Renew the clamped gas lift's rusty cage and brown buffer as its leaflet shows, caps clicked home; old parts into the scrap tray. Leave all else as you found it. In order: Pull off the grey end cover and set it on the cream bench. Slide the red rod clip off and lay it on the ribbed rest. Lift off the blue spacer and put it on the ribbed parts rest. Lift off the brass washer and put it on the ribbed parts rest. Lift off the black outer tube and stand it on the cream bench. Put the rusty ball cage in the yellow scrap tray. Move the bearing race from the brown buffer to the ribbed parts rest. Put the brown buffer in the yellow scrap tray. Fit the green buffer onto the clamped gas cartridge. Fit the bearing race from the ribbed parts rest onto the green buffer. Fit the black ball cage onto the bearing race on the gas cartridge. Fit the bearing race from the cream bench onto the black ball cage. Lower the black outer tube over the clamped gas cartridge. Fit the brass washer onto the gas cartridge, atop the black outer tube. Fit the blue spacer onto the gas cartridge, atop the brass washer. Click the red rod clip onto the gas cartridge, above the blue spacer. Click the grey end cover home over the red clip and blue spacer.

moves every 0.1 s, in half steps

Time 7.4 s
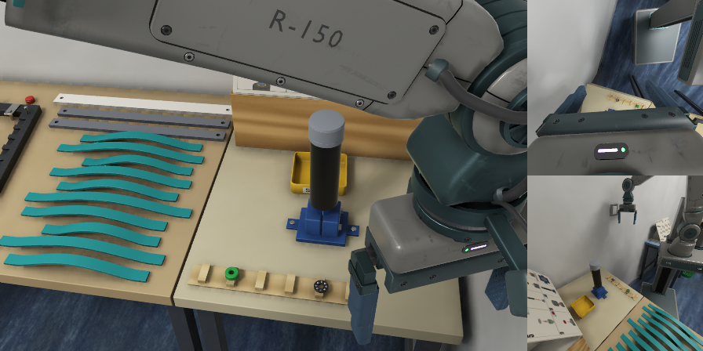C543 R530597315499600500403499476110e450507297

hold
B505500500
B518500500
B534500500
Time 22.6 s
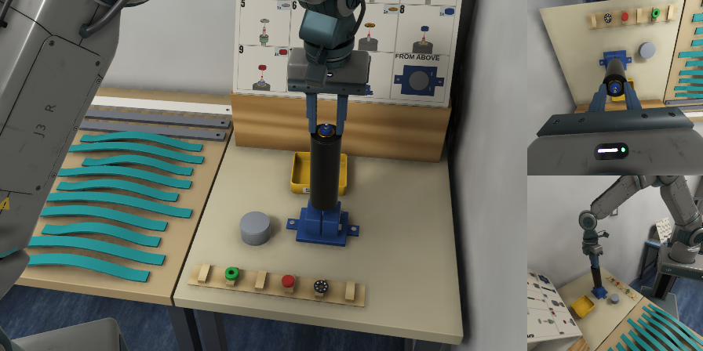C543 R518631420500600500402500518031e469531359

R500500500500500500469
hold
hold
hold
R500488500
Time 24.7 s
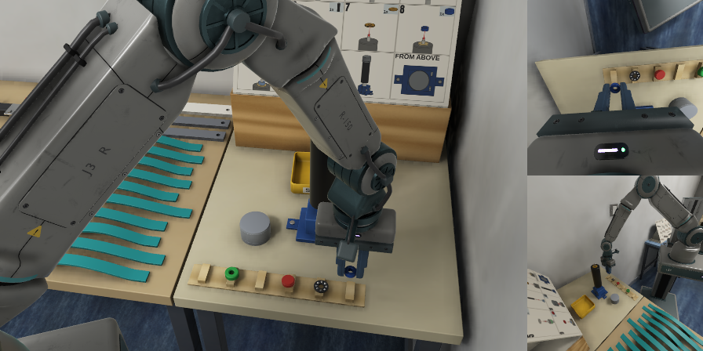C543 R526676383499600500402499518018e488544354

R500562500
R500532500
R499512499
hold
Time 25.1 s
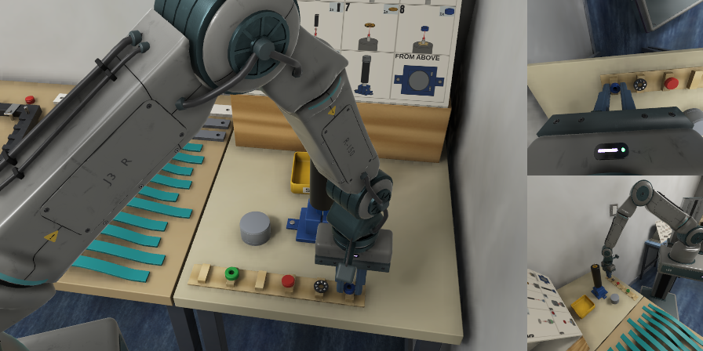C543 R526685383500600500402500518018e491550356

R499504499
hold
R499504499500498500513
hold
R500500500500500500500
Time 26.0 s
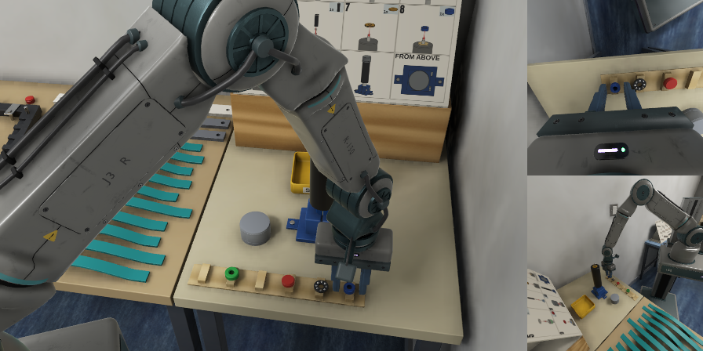C543 R526683383500600500402500518031e490548356

R498414504
R500396508
R497392511
R495392518
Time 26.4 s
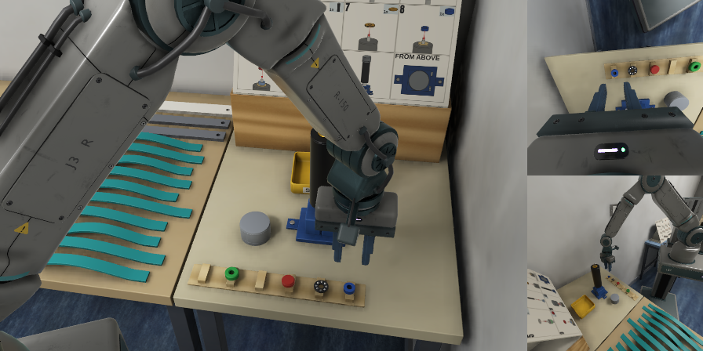C543 R526663384500600500402500518031e482536351

R494394525
R492396535e459458481
R491400545
R489408558500500500503
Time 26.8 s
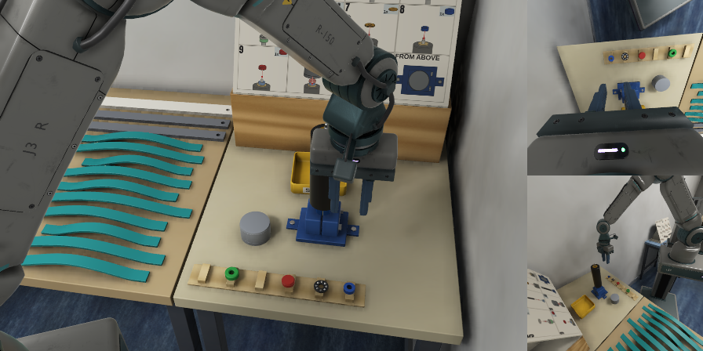C543 R524642391500600500402500518031e473527347

R486418572
R481434584500500500504
R481450593
R480468594
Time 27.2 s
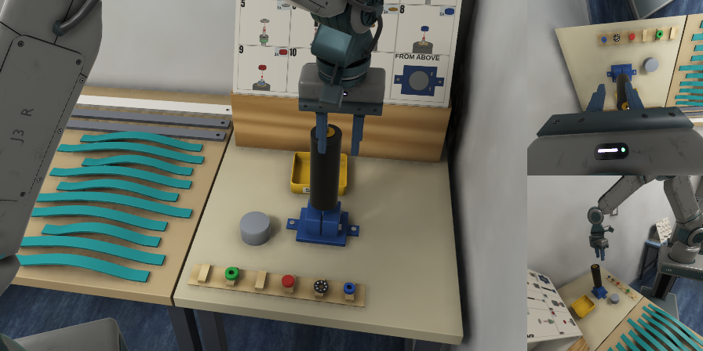C543 R521627408500600500402500517036e468526351

R481486584
R486506561
R494528528
R500538506
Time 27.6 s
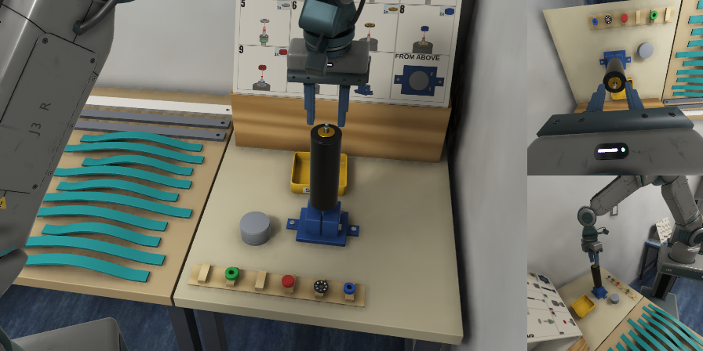C543 R518628420500600500402500517036e468531359

R501532499
R500520500
hold
hold
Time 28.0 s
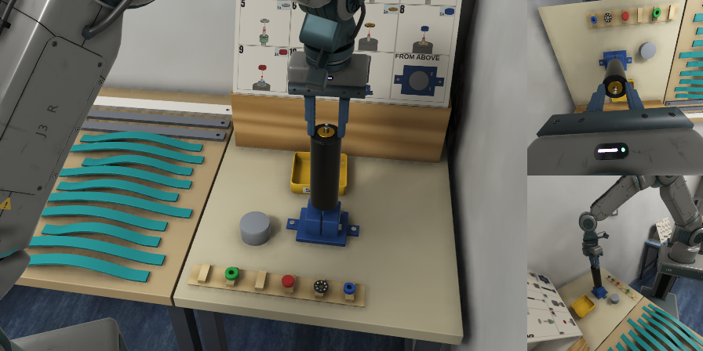C543 R518632420500600500402500518036e469532360

hold
R500502500500500500464
R500500500
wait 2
R500496500
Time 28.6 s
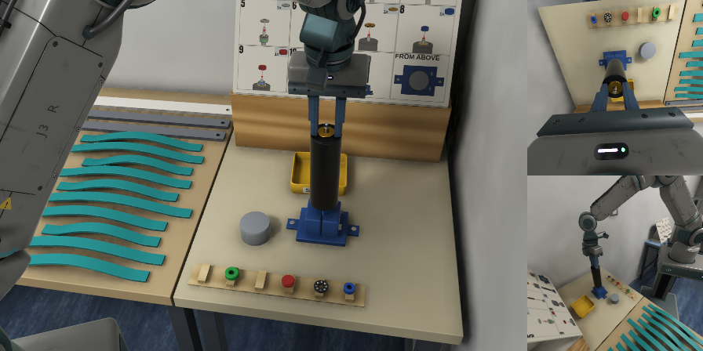C543 R518632420500600500402500518026e469532360

R500476500
R496454496
R477462475
R454486452
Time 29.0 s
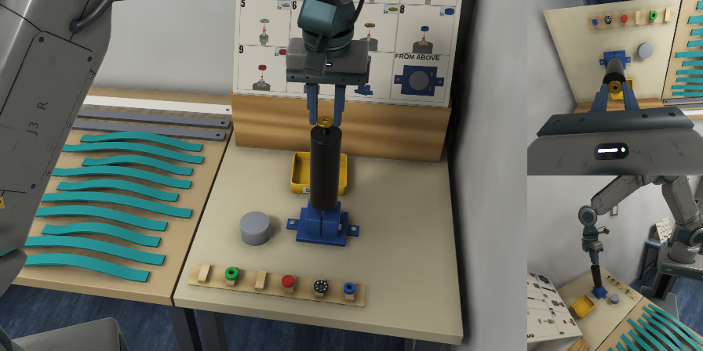C543 R517626419500600500402500517026e466528357

R435514432
R430530423
R430550423
R434566431
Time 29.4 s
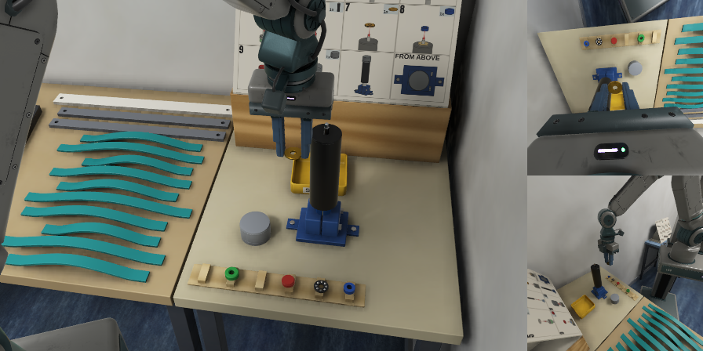C543 R503631404500600501402500518026e459520349

R443584441
R453594451
R464604462
R472610471
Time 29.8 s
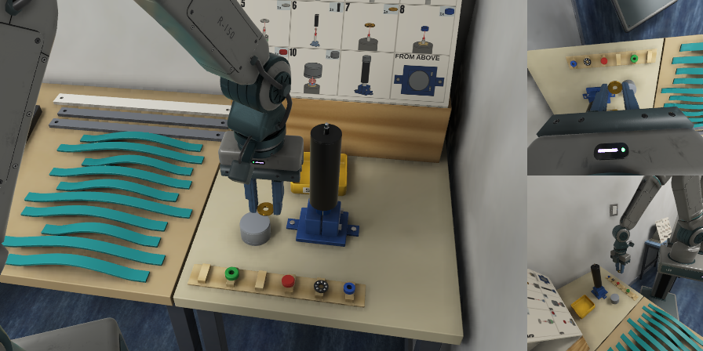C543 R493650394500600500402500517026e460521351

R479614478
R486616486
R492612491
R494604494
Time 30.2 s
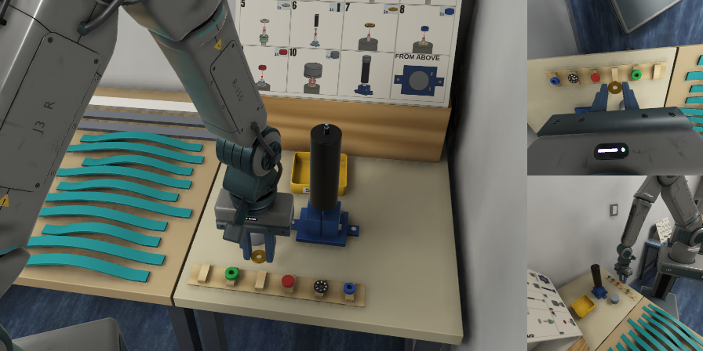C543 R490674390500600500402500518026e469534363

R497578497
R500550500
R501522501
hold
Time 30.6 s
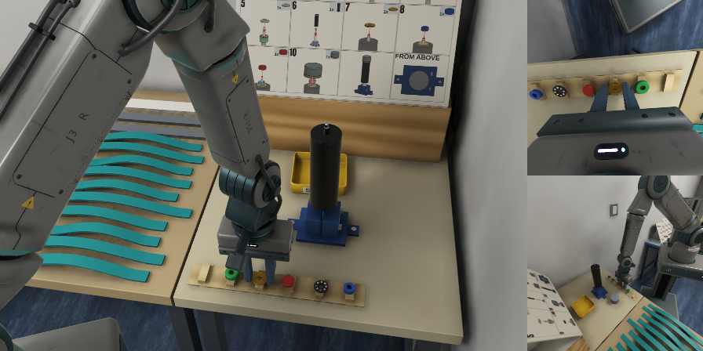C543 R489685390500600500402500518026e473543369

hold
R500502500500500500511
hold
hold
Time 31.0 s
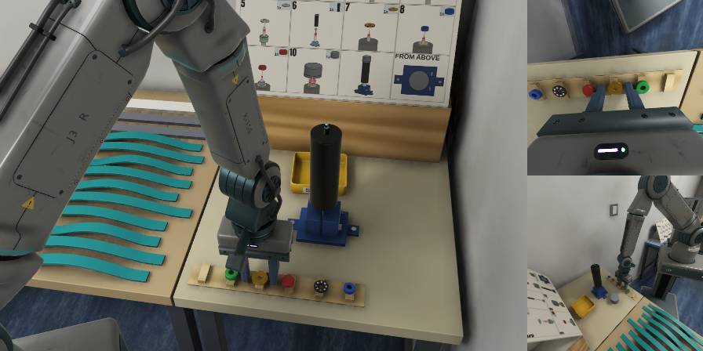C543 R489686390500600500402500518037e473543369

hold
R500498500
R500484500
R500462500
R503428503
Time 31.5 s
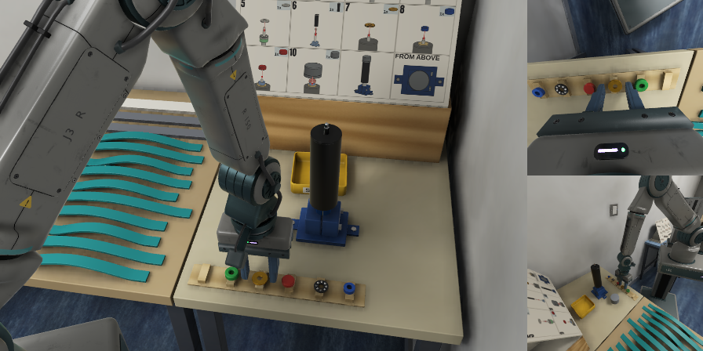C543 R490682390500600500402500518037e472540367

R508402509
R517388517
R525386526500500500507
R535390536
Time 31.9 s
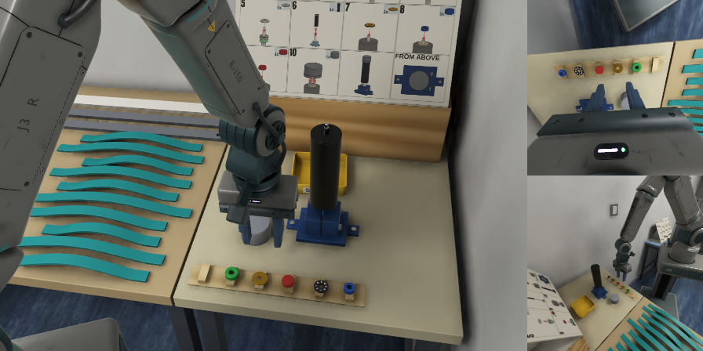C543 R493661393500600501402500518044e464527357

R540396542499500501507
R546402548
R551406553500500500507e500492483
R555410558
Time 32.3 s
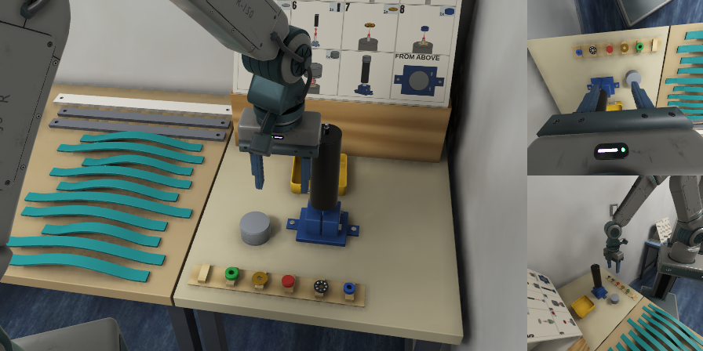C543 R502640403500600500402500517058e461522351

R557414559500500500508
R558422564
R558436564
R550474552
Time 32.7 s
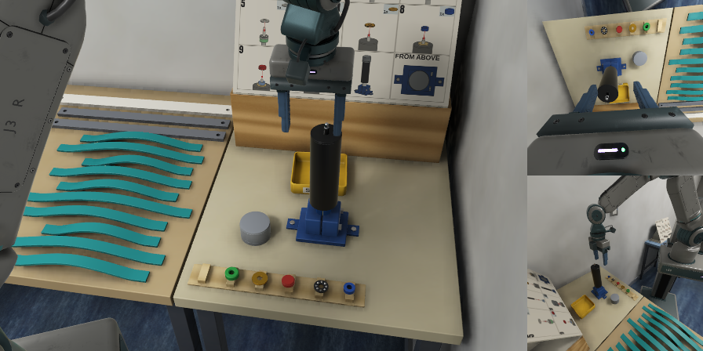C543 R514624415500600500402500517066e464525354

R536514538
R518550522
R507568507
R500578500
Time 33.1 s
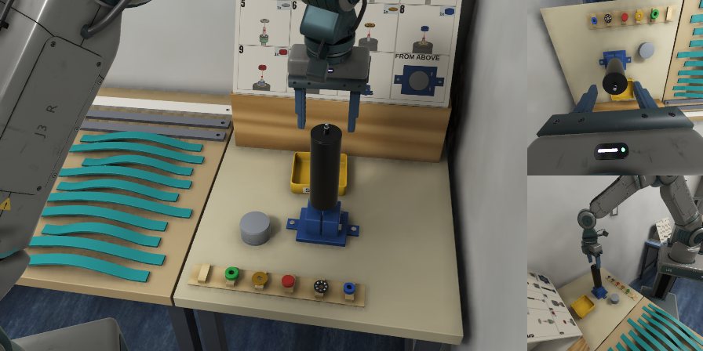C543 R518631421500600500402500517066e469532359

R499574499
R500560500
R500540500
R500520500
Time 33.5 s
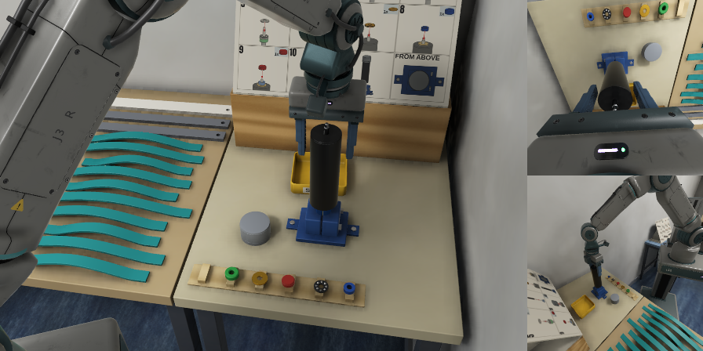C543 R518644420500600500402500517066e472537363

hold
hold
hold
R499500499500500500460
R500500500500500500460
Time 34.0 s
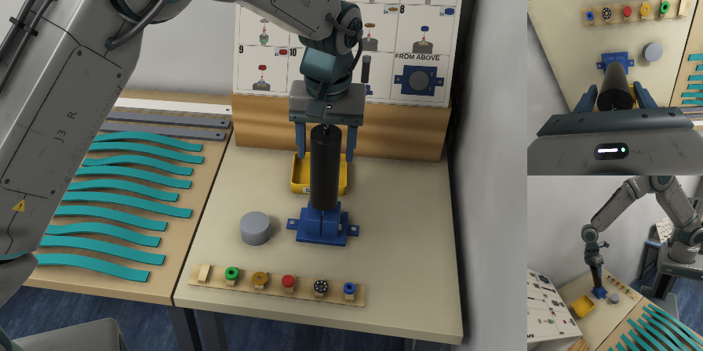C543 R518645420500600500402500517065e472537363

R500500500500500500460
R500500500500500500490
R500488500500500500490
R500466500500500500490
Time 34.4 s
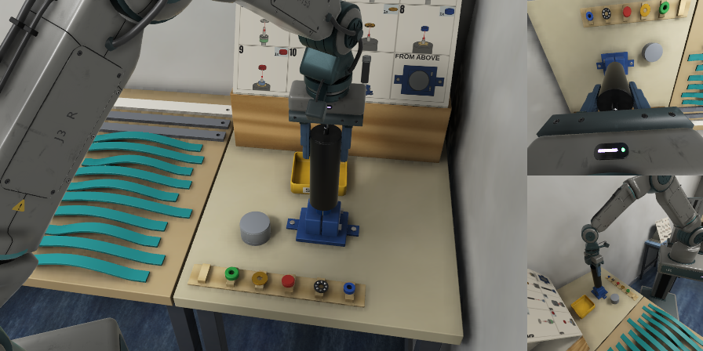C543 R518644420500600500402500517050e472537363

R500434500
R499412499
R500398500
R500396500
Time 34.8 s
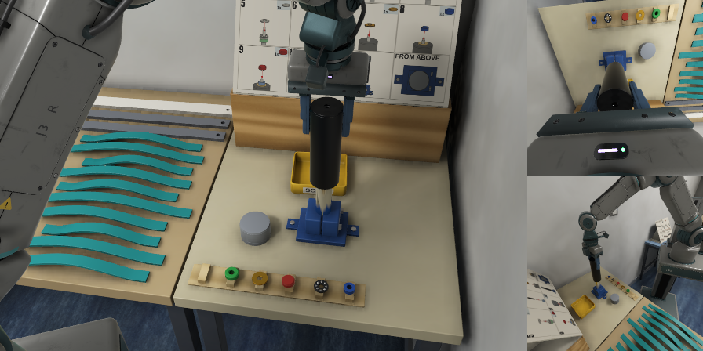C543 R518629420500600500402500517050e469531359

R499398499
R499400499
R500402500
R500408500
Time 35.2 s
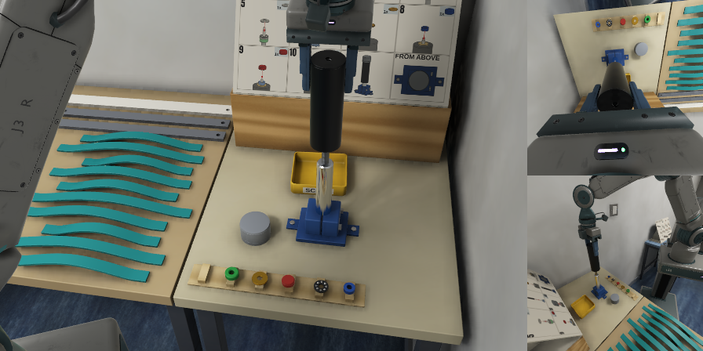C543 R518609420500600500402500517050e464526355

R514428492
R543458478
R570496463
R584526455
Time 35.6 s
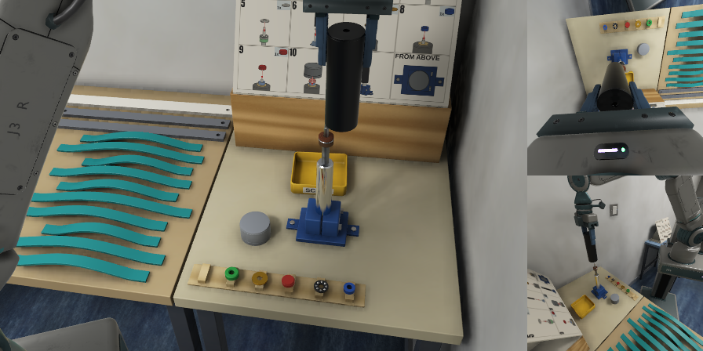C543 R526599416500600500402500517050e466526353

R579554458
R563576467
R546596476
R533604482
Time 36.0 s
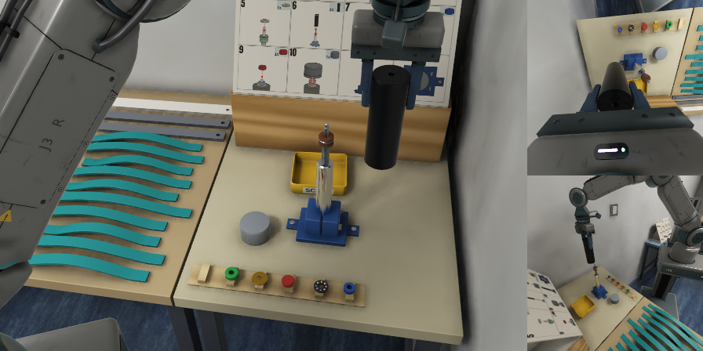C543 R539614409500600500402500517050e475532353

R523608486e538536508
R516608490
R510610493
R507610496
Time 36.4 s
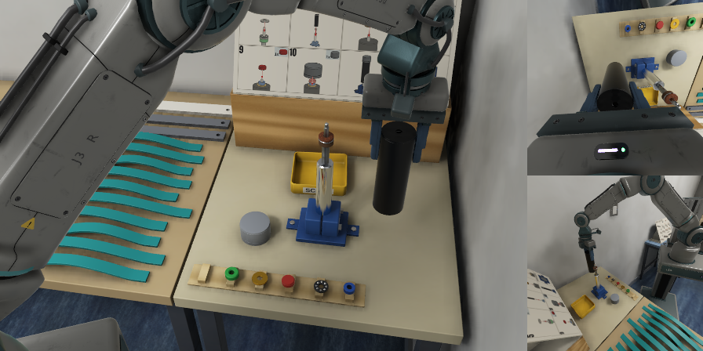C543 R544637407500600500402500517050e483540356

R503608497
R503602497
R500584500
R500558500
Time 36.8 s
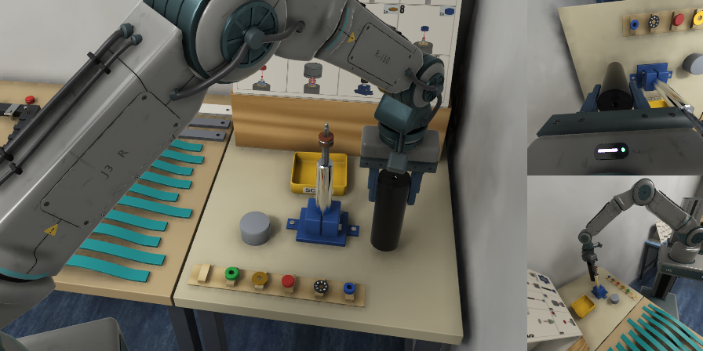C543 R544659407500600500402500517050e489550360

R500530500
hold
R499500499
hold
hold
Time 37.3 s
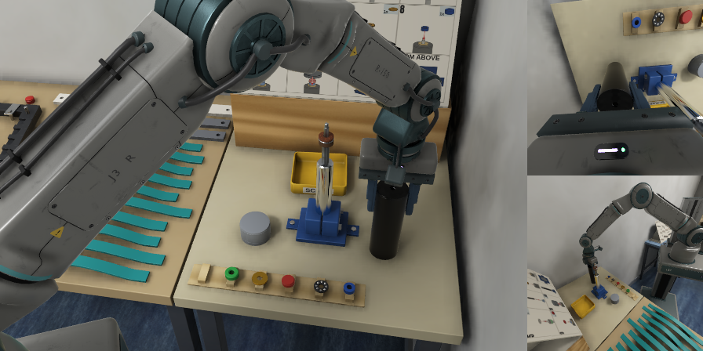C543 R544663407500600501402500517050e490553361

R499502499500500500516
hold
hold
hold
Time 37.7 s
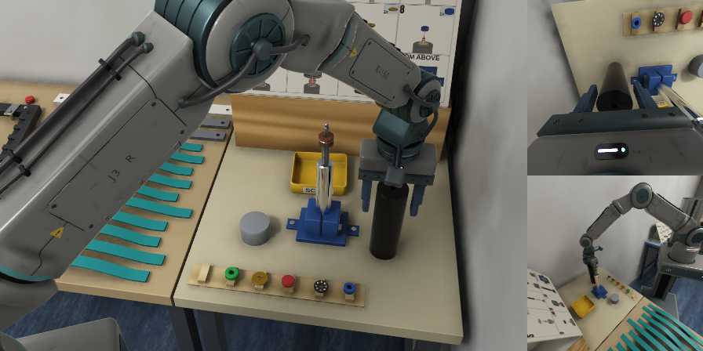C543 R544663407500600501402500517066e490553361

hold
hold
hold
hold
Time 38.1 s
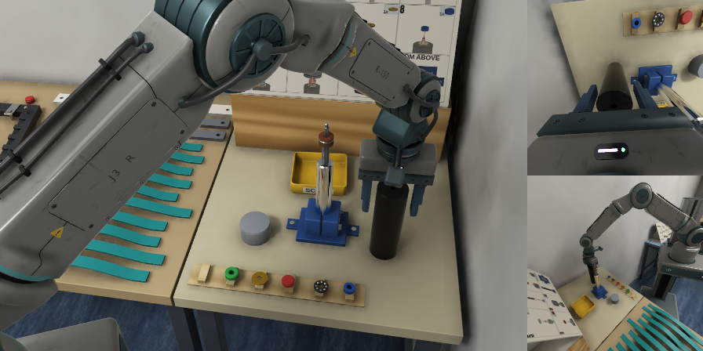C543 R544663407500600501402500517066e490553361

hold
R500500500500500500460
R500500500500500500460
R500500500500500500460
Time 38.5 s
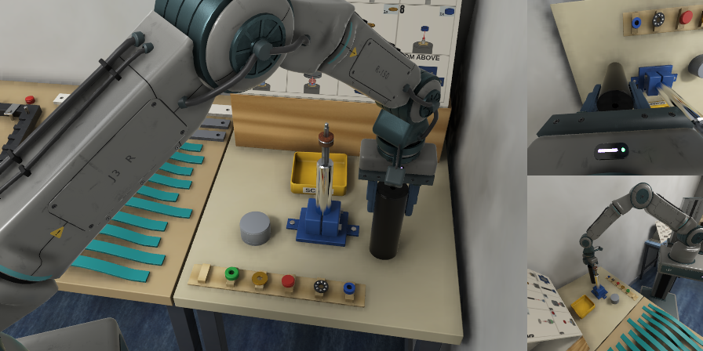C543 R544663407500600501402500517049e490553361

R500500500500500500490
R500496503500500500490
R501484513500500500490
R505474534
R513474571
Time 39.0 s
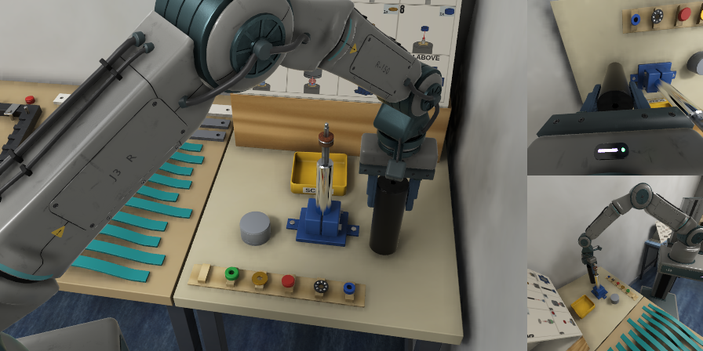C543 R545661410500600500402500518050e489553362

R518484599
R520494611
R518504594
R509518555
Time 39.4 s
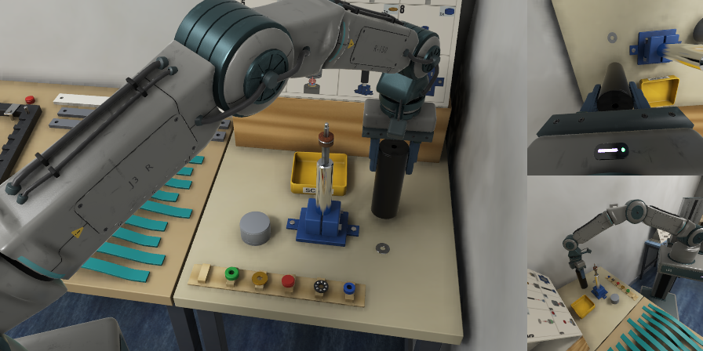C543 R548660430499600500402499517050e490569372

R504524521
R501514501
hold
hold
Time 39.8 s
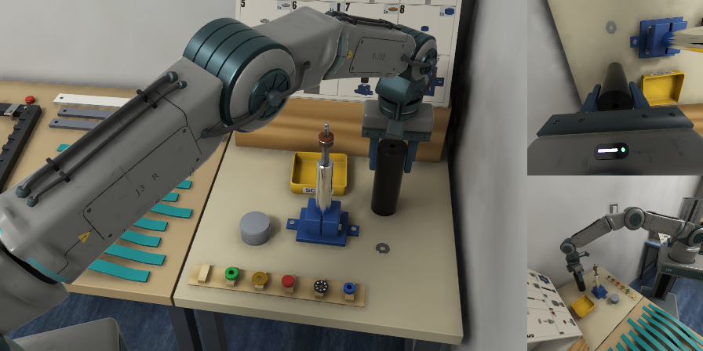C543 R549663433500600501402499517050e490574374

R500502500499500499516
hold
R500502500500500500500
hold
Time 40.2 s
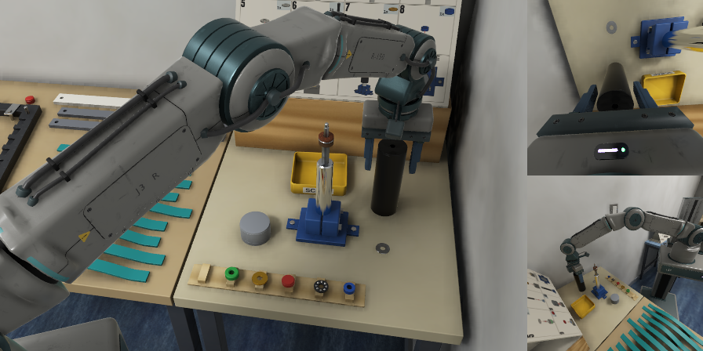C543 R549664433500600500402500517066e490574374

hold
R500486500
R500466500
R500438500
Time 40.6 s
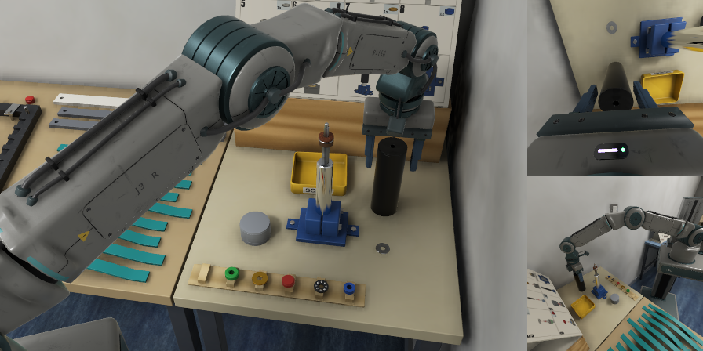C543 R549661433500600500402500517066e490573374

R499420499
R496408498
R492404497
R482406493
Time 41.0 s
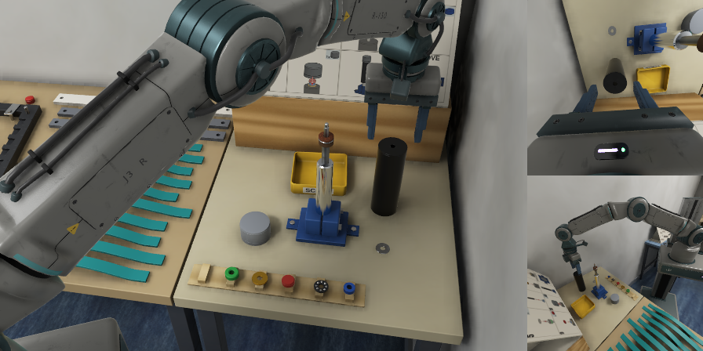C543 R548643432500600501402500517066e487563372

R468410487500500500485
R447424479
R427442470500500500487
R414464466499500501500
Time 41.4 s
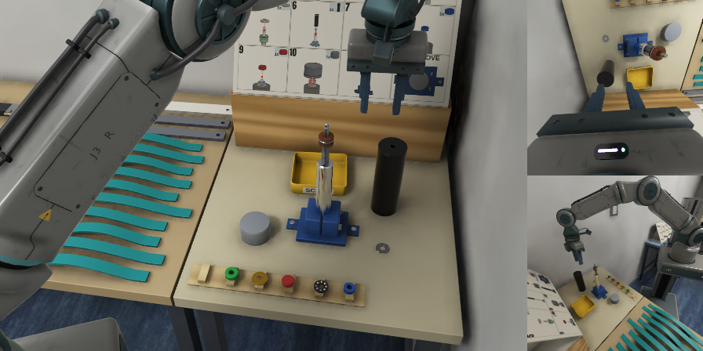C543 R538628428500600501402500517038e479546366

R407480464499500501496
R413494467
R426502471
R454518481
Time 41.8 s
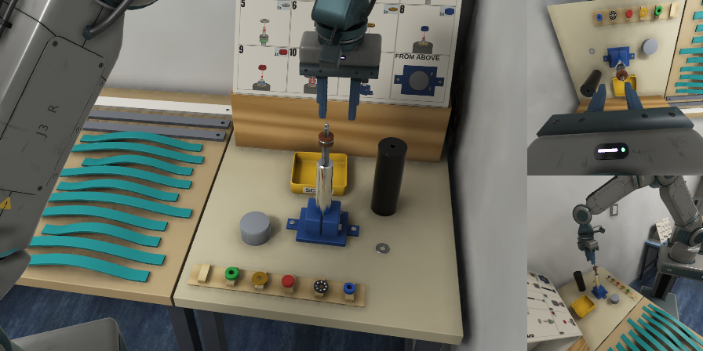C543 R521625421500600500402500517034e468531360

R479536492
R496544498
R500540500
R500524500
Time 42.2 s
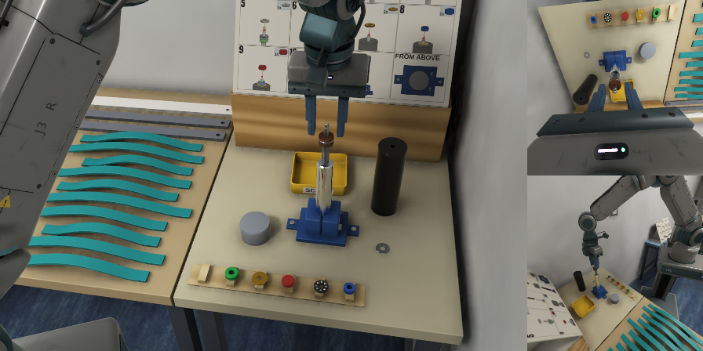C543 R518633420500600500402500517034e469532361

R500510500
hold
hold
R500500500500500500466
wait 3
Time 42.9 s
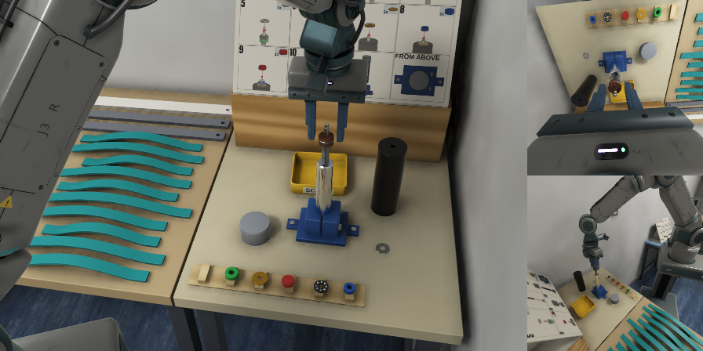C543 R518634420500600500402500517032e469533361

hold
hold
R500496500e504498493
R500484500
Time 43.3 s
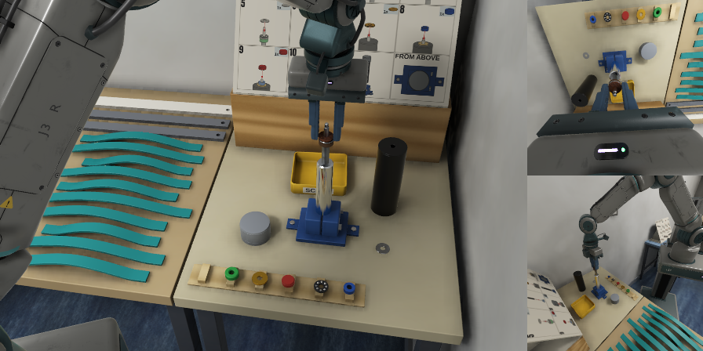C543 R518634420500600500402500517023e469533361

R500470500
R499456499
R500454508
R505468540
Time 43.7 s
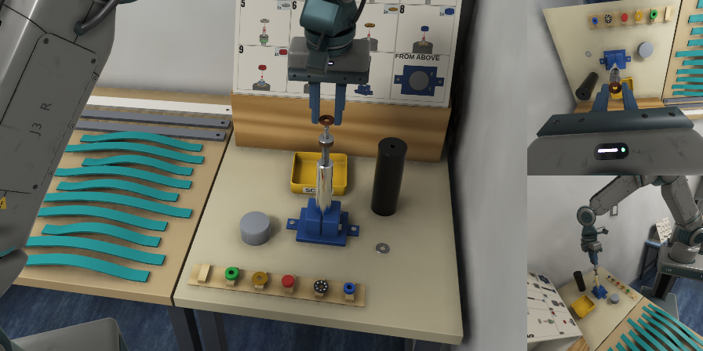C543 R519625422500600500402500518023e468530359

R510490574
R513520598
R515542602
R512568594
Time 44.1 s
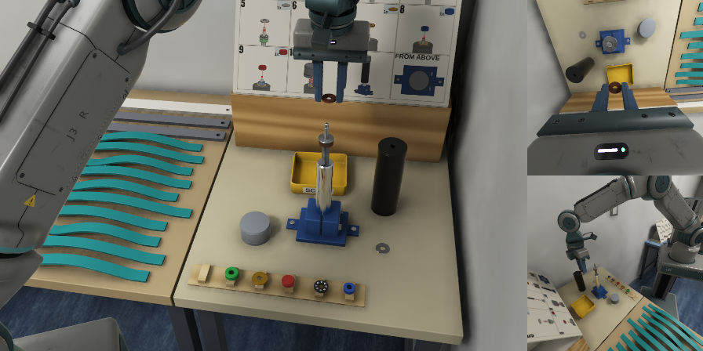C543 R521630441499600499402499517023e472543371

R510586579
R507602560
R506610544
R505618531
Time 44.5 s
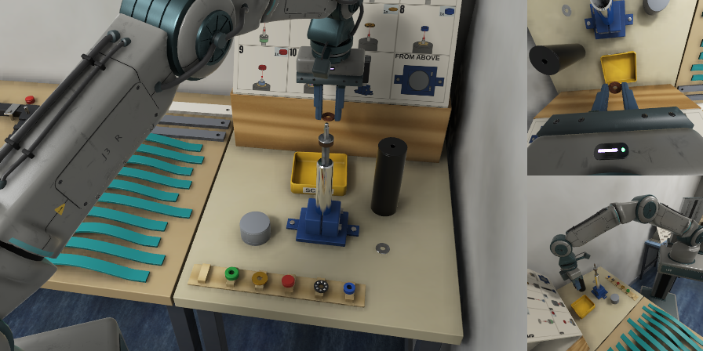C543 R522651452499600500402500517023e475563382

R505620523
R503618514
R503608509
R501586504
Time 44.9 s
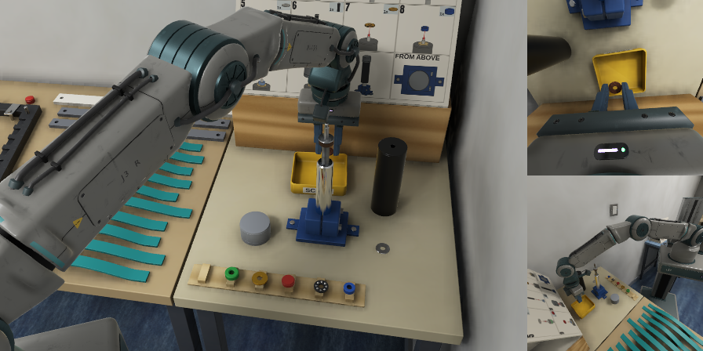C543 R523674455499600500402500517023e478581387

R500558500
R500526500
hold
hold
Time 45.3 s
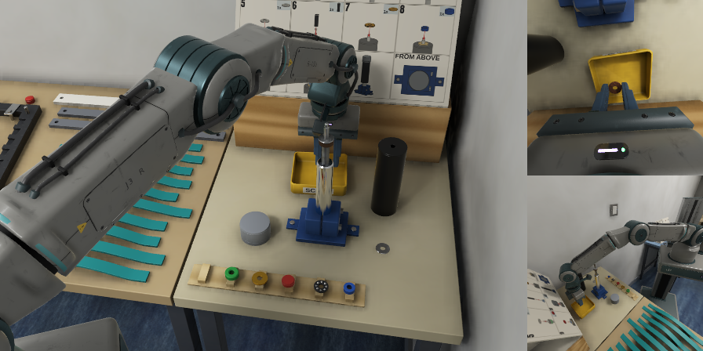C543 R523680455500600500402500517023e478586388

R500518500
R500536500
R499544499
R500532500
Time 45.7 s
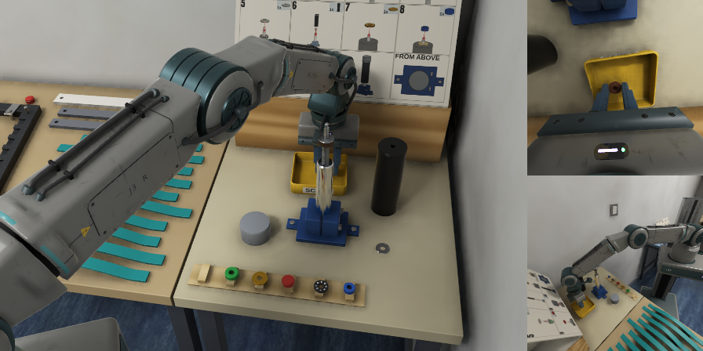C543 R523686455500600500402500517023e478590388

R500518500
R500508500500500500511
R500500500
hold
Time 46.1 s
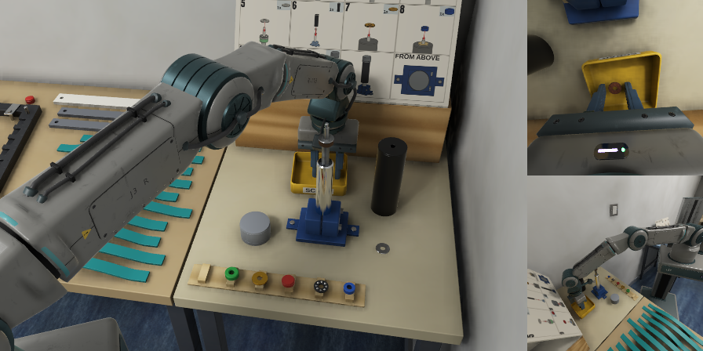C543 R523688455500600500402500517034e478592389

hold
R500496500
R500472500
R500442500
R501412499
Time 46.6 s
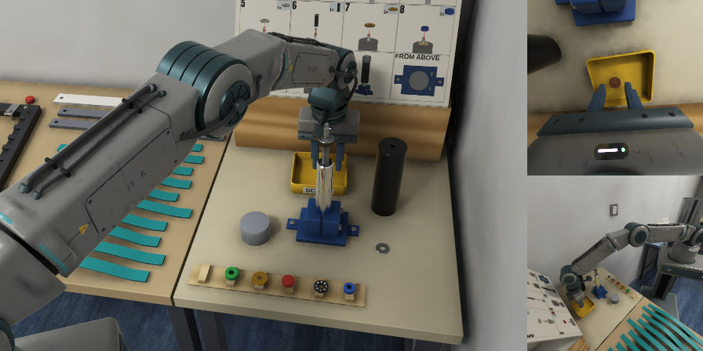C543 R523680455500600500402500517034e478588388

R499398496
R499390493
R497390489
R498390483500500500500
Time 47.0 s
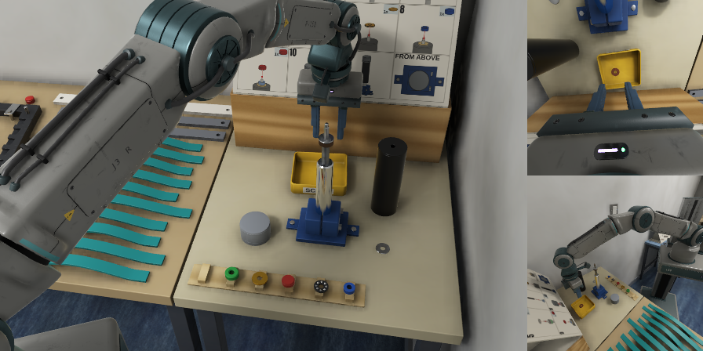C543 R523658454500600500402500517034e477572385

R496392479
R495394469
R495398460
R493406443
